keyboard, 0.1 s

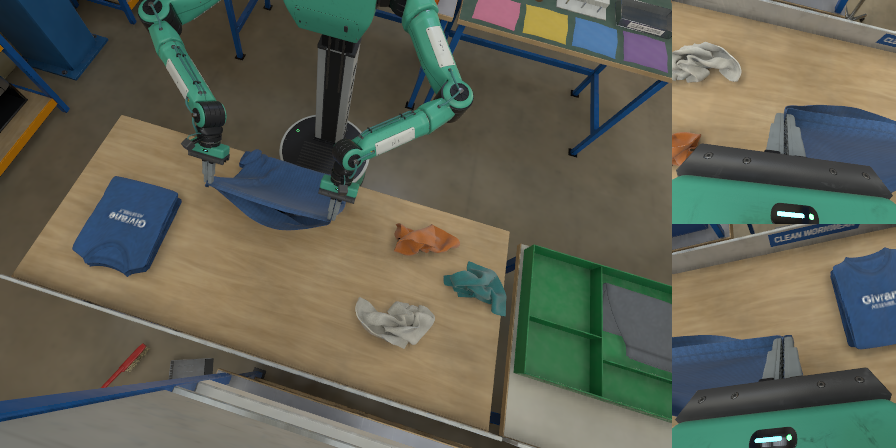R -331 989 542, -16 83 -54, -96 0 28, 3. L 63 988 426, -16 83 -54, -96 0 27, 3. Base. Camera 2123, 7 93 37, 100 -8 0

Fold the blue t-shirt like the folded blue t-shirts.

R> a2 f6 s6 z2 L> a2 f6 s6 z3
